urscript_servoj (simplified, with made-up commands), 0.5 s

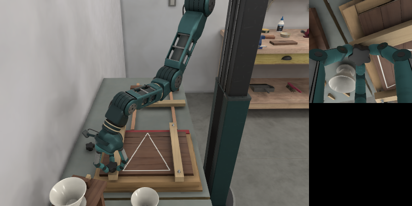R joints -52 34 66 -10 -61 -165, 432 430 116, 1 0 -100, -78 -63 -1, 31, tips 0 -24 152, 21 12 152, -21 12 152. Torso joints 811. Base. Camera 291 1033 739, -2 -86 -52, -100 2 -1
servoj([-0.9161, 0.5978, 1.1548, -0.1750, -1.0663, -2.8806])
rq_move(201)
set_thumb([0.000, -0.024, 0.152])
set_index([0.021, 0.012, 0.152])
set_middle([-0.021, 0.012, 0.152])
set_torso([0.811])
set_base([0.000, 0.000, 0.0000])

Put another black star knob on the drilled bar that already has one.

servoj([-0.9152, 0.5953, 1.1350, -0.1772, -1.0438, -2.8768])
rq_move(226)
set_thumb([0.000, -0.008, 0.146])
set_index([0.006, -0.001, 0.144])
set_middle([-0.005, -0.001, 0.143])
set_base([0.000, 0.000, -0.0006])
